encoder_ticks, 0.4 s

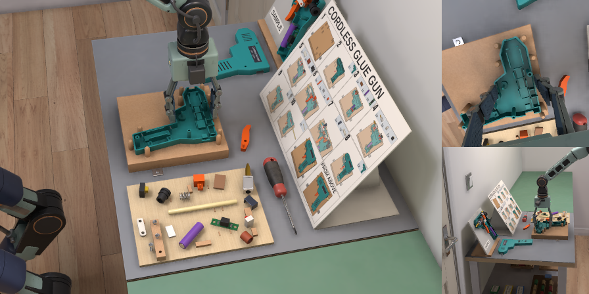R joints 1 33 -1 98 1 50 88, 540 -14 872, 0 0 -100, 100 -1 0, 80. Torso joints 293. Base. Camera 338 -1027 1880, 17 66 -73, 97 -23 3
2056,2419,2035,3162,2058,2614,3053,80,293,0,0,2048

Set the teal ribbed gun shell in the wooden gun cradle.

2057,2420,2035,3161,2058,2614,3051,90,293,0,0,2048
